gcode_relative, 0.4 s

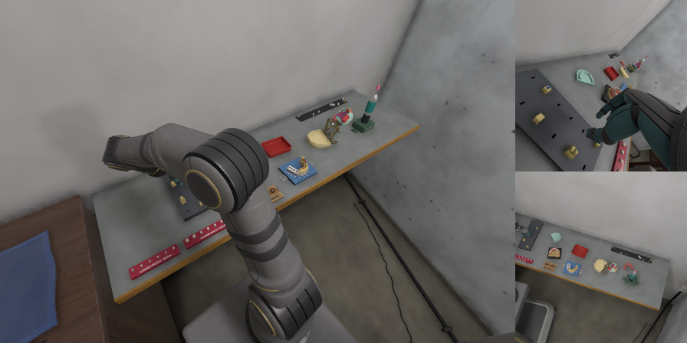R 475 -6 89, 3 -2 -100, -1 -100 2, 13, tips 13 22 105, 13 57 106, 5 37 63. Base. Head -39 48. Camera 1 109 608, 52 -43 -74, -63 -78 0

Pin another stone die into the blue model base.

G91 G1 X-3.6 Y13.0 Z-15.8 A0.0 B0.5 C-1.7 S12.8
